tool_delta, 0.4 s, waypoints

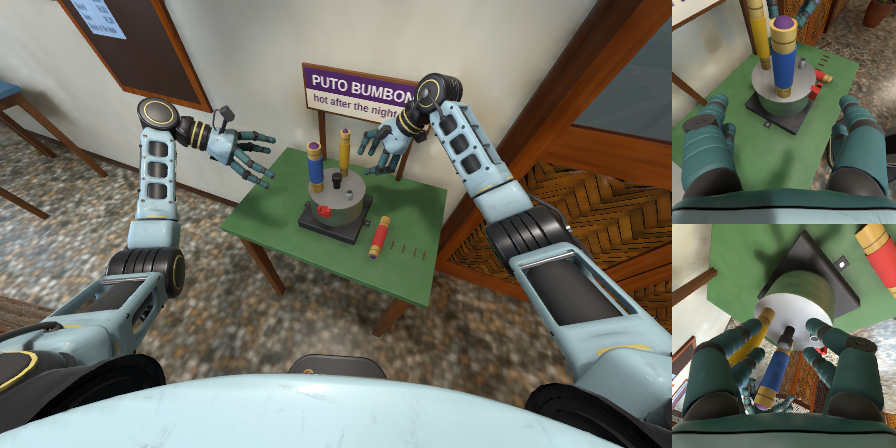R 93 401 489, -46 87 18, 25 33 -91, 45, tips 19 -30 131, 19 30 131, -19 30 131, -19 -31 131. L -174 375 457, 83 55 12, 14 0 -99, 112, tips 18 66 131, 19 -66 131, -19 -66 131, -19 66 131. Camera 627, 0 82 57, 100 0 0

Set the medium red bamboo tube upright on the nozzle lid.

R512563515487532456501t500500500i500500500m500500500r500500500 L500500500t500500500i500500500m500500500r500500500
